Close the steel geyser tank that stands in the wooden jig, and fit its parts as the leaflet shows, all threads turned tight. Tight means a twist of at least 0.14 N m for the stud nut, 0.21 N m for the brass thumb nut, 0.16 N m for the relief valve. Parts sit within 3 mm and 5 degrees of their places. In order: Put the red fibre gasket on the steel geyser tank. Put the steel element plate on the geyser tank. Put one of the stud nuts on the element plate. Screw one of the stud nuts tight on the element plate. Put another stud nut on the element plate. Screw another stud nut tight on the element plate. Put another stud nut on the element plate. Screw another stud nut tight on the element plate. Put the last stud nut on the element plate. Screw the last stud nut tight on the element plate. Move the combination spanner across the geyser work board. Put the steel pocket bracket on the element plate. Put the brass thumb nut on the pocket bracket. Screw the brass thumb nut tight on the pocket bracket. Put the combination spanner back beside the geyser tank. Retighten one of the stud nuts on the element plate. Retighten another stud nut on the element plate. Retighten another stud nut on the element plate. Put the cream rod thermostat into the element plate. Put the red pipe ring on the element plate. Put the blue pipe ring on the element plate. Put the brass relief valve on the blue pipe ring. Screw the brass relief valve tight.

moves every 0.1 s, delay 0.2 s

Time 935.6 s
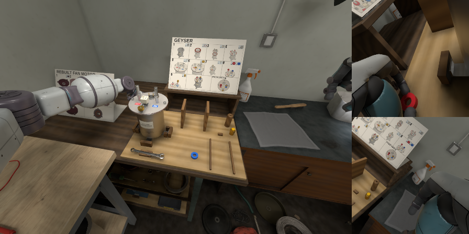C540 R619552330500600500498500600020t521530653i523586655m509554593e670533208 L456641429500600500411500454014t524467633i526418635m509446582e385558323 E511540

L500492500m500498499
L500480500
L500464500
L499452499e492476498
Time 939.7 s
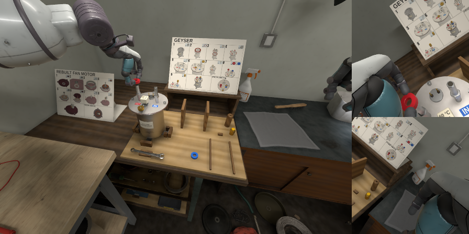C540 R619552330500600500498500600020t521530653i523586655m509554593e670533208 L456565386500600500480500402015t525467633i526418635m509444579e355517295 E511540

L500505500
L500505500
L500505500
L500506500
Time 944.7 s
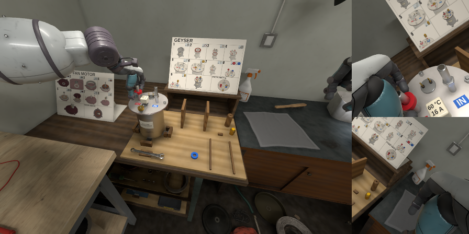C540 R619551330500600500498500600020t521530653i523586655m509554593e670533208 L456579386500600500481500402025t524473633i525411635m508445600e354521296 E511540

Rt500494501i499508501
Rt500481503i499519502 Lm500500499
Rt500467501i499533500 Lm500500498
Rt501466498i500530498 Lm500501497
Rt500476496i500522496 Lm500501496
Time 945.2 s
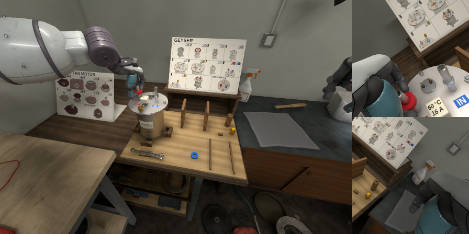C540 R619551330500600500498500600041t521516656i521601657m509555593e670533208 L456579386500600500481500402025t524473633i525411635m508444600e354521296 E511540

Rt500488497 Lm501501495
Lm501501495
Lm501501495
Lm500500496
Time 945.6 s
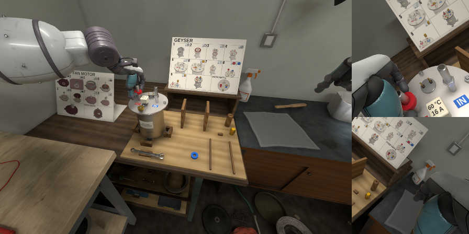C540 R619551330500600500498500600084t521487652i521629653m509555593e670533207 L456580386500600500481500402025t524473633i525411635m509445595e354521296 E511540

R498502500t500502501i500491502 L500497500m500500497
R489509501500501500500t500505501i500488502 L500486499m500500499
R478517502t500508501i500487501 L498474499
R468525503500502500500t500511501i500489500 L489467497500501501500
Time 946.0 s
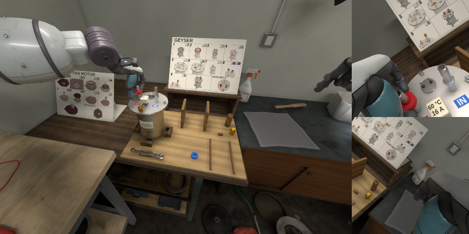C540 R618552330500600500498500600082t521487652i521624654m509555593e670533208 L456579386500600500480500402024t524473633i525411635m509445590e354521295 E511540

R462531503500503500500t500512501i500490500 L477466494500502501500m500500502e488492482
R459533503t500507499i500490498 L463471490500503500500m500500503
R457533503500502500500t500505499i500489493 L453479488500504500500
R456533504500503500500t500506499i502490487e497502528 L449483487499505500500
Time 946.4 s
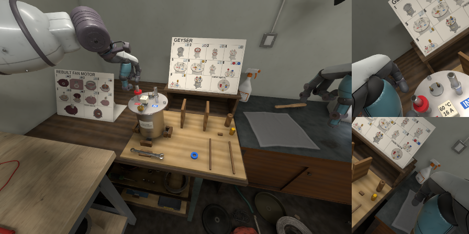C540 R604563331500600500502500600060t521501654i521608654m509555593e669534215 L450565384499600501478501402024t524473633i525411635m509446591e349519288 E511540

R457534505500503500500t500509500i503491484e496502530 L449483487499505500500
R458534505500502500500t500508498i501497492e493505535 L449482487499505500500
R458535504500502500500t501510491i501497494e492507537 L450483487500504500500
R458535503500503500500t502511483i501497497 L451485487500505500500
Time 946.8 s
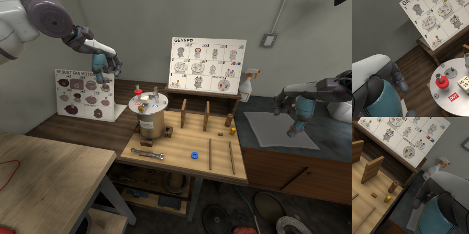C540 R586578333500600500505500600044t521509653i524594638m509555593e667536228 L429557378500600501472501404024t524473633i525411635m509445593e339525272 E511540

R458534504500503500500t502510483i501497498 L454486488499505501500
R457534504500503500500t500505495 L458490490499504501500
R458534504t499501503i500497500m500500498e482513544 L465494492499503500500
R458534504501502500500t501501497i499500500m500500501e479514544 L473501493499502500500
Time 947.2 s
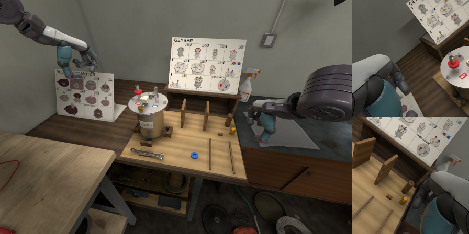C540 R570590334500600500509500600030t524522638i525591635m509555593e663539242 L411551374500600501466501406024t524473633i525411635m509445593e334530263 E511540

R458534504501503500500t501499499i500499500m500500501e476517545 L482506495
R457535504500503500500t500502497i500498499m500500499e474520545 L491505498
R458535504500503500500t500501497i500501500m500499500e472522543
R460533504500503500500t500501498i500501500m500499500e470522540
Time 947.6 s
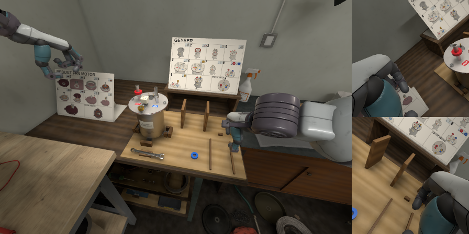C540 R550606336500600500513500599028t524524636i525589635m509555593e652548266 L398552370500600500463500407024t524473633i525411635m509445593e332535255 E511540

R463533503500503500500t500500498i499502500m500500501e471523535
R469530502i500501500e474522527
R475527501e479519520
R483524501e486516512
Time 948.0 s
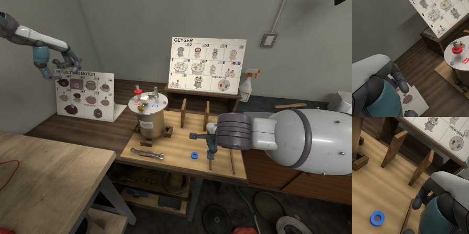C540 R535619337500600500517500599026t524525634i525590635m509554593e642555278 L398552370500600500463500407024t524473633i525411635m509445593e332534255 E511540

R490520501e490512507
R495511500
hold
hold
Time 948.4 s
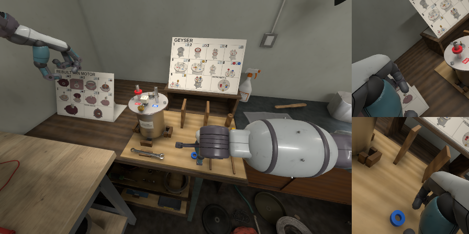C540 R527630337501600500517500598027t524525633i525590635m509554593e634562284 L398552370500600500463500407024t524473633i525411635m509445593e332534255 E511540

R497506505500501501500
R494512510
R494516509
R496515506
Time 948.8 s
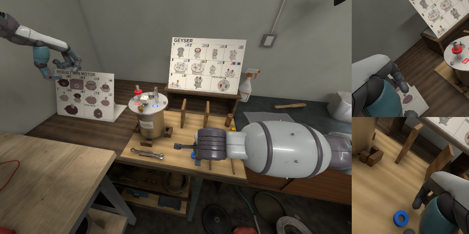C540 R526633340500600500518500598027t524525633i525590635m509554593e633564285 L398552370500600500463500407024t524473633i525411635m509445593e332534255 E511540

R499509503
R500503500
hold
hold
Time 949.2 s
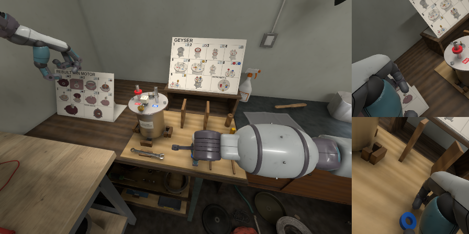C540 R525637341500600500518500598027t524525633i525590635m509554593e631566286 L398552370500600500463500407024t524473633i525411635m509445593e332534255 E511540

hold
R499502500
R499504500501500500500
R499505500
R500505500e498499502
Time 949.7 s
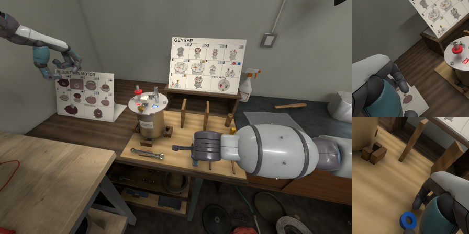C540 R524637341500600500518500598027t524525633i525590635m509554593e631567286 L398552370500600500463500407024t524473633i525411635m509445593e332534255 E511540

R500505500e498499502
R500504500
R500505500
R500505500
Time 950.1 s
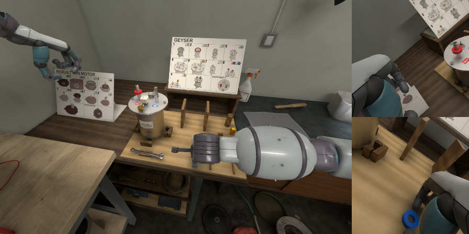C540 R524639341500600501518499598027t524525633i525590635m509554593e631567286 L398551370500600500463500407024t524473633i525411635m509445593e332534255 E511540

R500500500
hold
Ri499500501
Ri500500501
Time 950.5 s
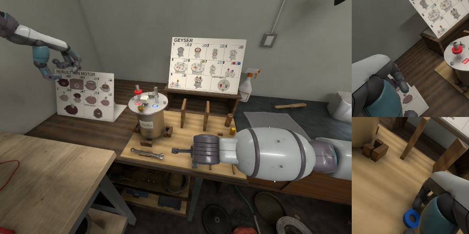C540 R524640341500600501518499598027t524525633i525591634m509554593e631568286 L398551370500600500463500407024t524473633i525411635m509445593e332534255 E511540

hold
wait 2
Rt500504500i500496500
Rt500505500i500495500
hold
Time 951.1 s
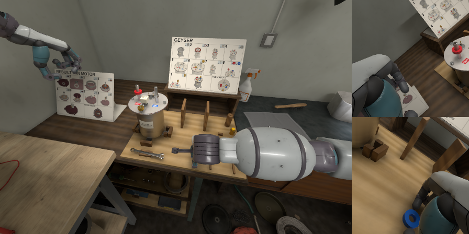C540 R524639341500600501518499598026t524526633i525590635m509554593e631568286 L398551370500600500463500407024t524473633i525411635m509445593e332534255 E511540

Rt500503500i500495500
Ri500495500
Rt500502500i500495500
Rt500501500i500499500
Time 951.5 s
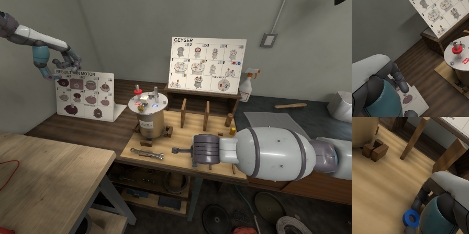C540 R524640341500600501518499598018t524531633i525584635m509554593e631568286 L398551370500600500463500407024t524473633i525411635m509445593e332534255 E511540

Rt500500499i500499500m500500499
R500501500t501502499i501497499m500500497
Rt501504499i501495498m500499496
R500502500m500500496
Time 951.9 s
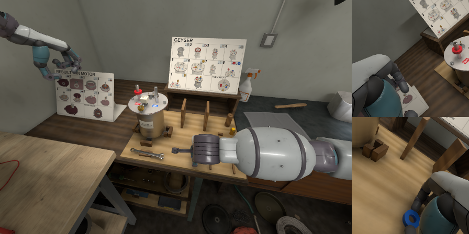C540 R524640341500600501518499598017t524531633i526583635m509554592e631568286 L398551370500600500463500407024t524473633i525411635m509445593e332534255 E511540

Rt500505499i501494499m500500496
Rm500500496
R500502500m500500496
Rm500500496
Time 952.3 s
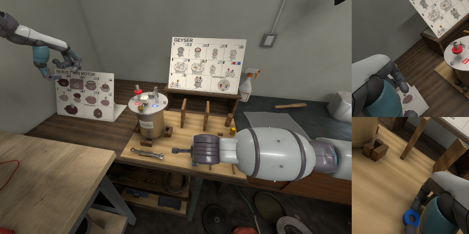C540 R524640341500600501518499598015t525533633i526582635m509554587e631568286 L398551370500600500463500407024t524473633i525411635m509445593e332534255 E511540

hold
Rm500500496
hold
R500500500
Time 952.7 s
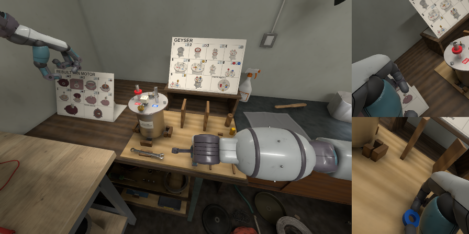C540 R524640341499600501518499598014t525533633i526582635m509554582e631568286 L398551370500600500463500407024t524473633i525411635m509445593e332534255 E511540

R500492500m500502498
R499480501
R496465503e498481507
R494453505e496474510
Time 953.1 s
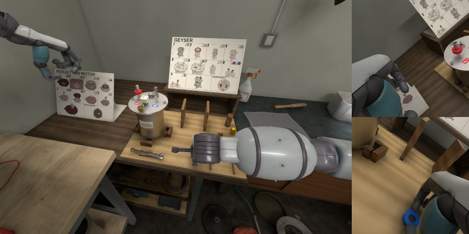C540 R524636341499600501518499598015t524533633i526582635m509556578e631566286 L398551370500600500463500407024t524473633i525411635m509445593e332534255 E511540

R489447510e491472514
R484448514e485473518
R478451519499501499500e477473524
R475453522e473474525
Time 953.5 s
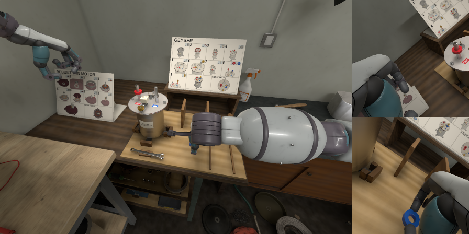C540 R521618344499600501518499598015t524533633i526582635m509556578e630558290 L398551370500600500463500407024t524473633i525411635m509445593e332534255 E511540

R472456524e471476524
R471458526e469477523
R470459527e468477522
R470459527e468477520
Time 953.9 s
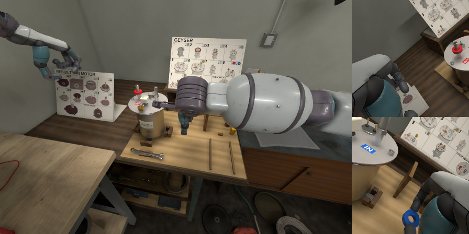C540 R509596355501600500519500598015t524533633i526582635m509556578e616545302 L398551370500600500463500407024t524473633i525411635m509445593e332534255 E511540

R470458526e467476518
R470458526e465477517
R471460526500500500500e466478515
R471462525e466478513
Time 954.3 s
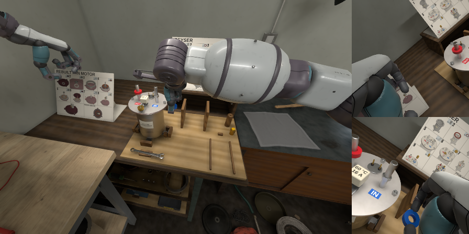C540 R496579366501600500519500598015t524533633i526582635m509556578e602535310 L398551370499600500463500407024t524473633i525411635m509445593e332534255 E511540

R473466524e467479511
R475472522e470483509
R480485518
R485498513
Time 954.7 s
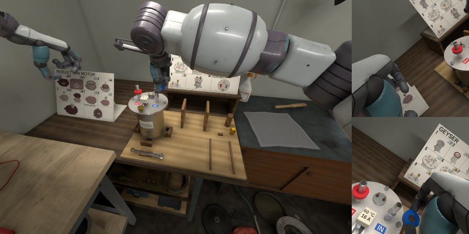C540 R484564377501600499519501598015t524533633i526582635m509556578e587526315 L398551370500600500463500407024t524473633i525411635m509445593e332534255 E511540

R492505508
hold
hold
hold
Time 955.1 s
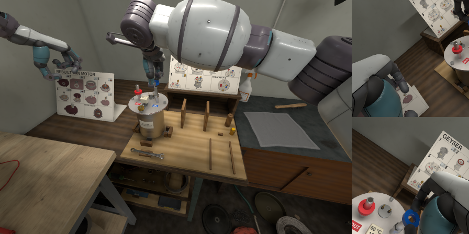C540 R480564381501600499519500598015t524533633i526582635m509556578e583526316 L398552370500600500463500407024t524473633i525411635m509445593e332534255 E511540

hold
R500502500
R500505500500501501500
R500506500
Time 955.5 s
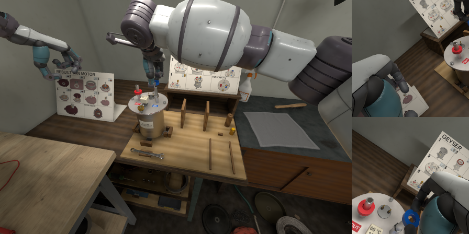C540 R480564381501600500519500598015t524533633i526582635m509556578e583526316 L398551370500600500463500407024t524473633i525411635m509445593e332534255 E511540

R501506500
R501505500
R500506500
R500506500
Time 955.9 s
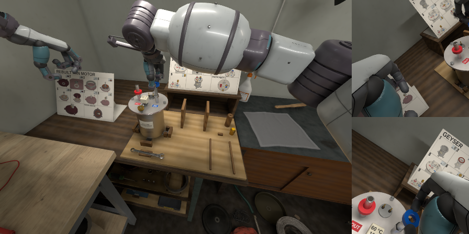C540 R480567380500600500520500598015t524533633i526582635m509556578e583528316 L398551370500600500463500407024t524473633i525411635m509445593e332534255 E511540

R500506500
R500505500
R500505500
R500506500
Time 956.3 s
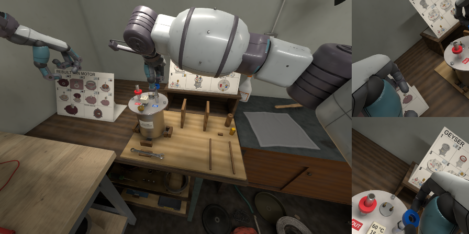C540 R480569381500600500520500598015t524533633i526582635m509556578e583529316 L398551370500600500463500407024t524473633i525411635m509445593e332534255 E511540

R500506500
hold
hold
hold
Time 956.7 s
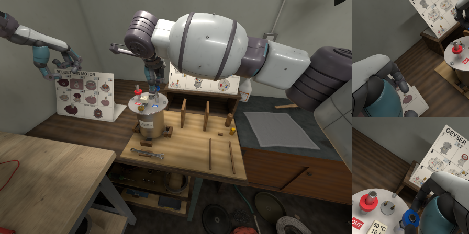C540 R480571381500600500520500598015t524533633i526582635m509556578e583531316 L398551370500600500463500407024t524473633i525411635m509445593e332534255 E511540

R500506500
R500512500e501503500
R500514500500499500500
R500512500
